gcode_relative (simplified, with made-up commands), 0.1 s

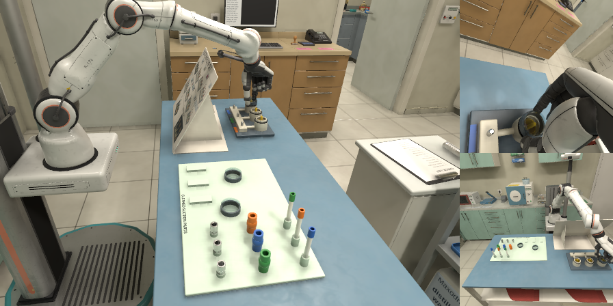R 742 257 71, 0 -1 -100, 56 83 0, 29, tips 21 32 177, 21 102 178, 9 62 105, -14 57 94, -30 56 84. Base. Camera 440 -939 541, 15 84 -52, 99 -16 4

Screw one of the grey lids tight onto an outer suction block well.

G91 G1 X0.0 Y0.0 Z0.0 A0.0 B0.0 C0.0 S12.6
M100 (thumb) 1.0 5.2 -0.9
M100 (index) 1.0 -5.7 -1.2
M100 (middle) 0.0 -1.0 -3.0
M100 (ring) 0.0 0.0 -2.0
M100 (little) 0.0 0.0 -2.0
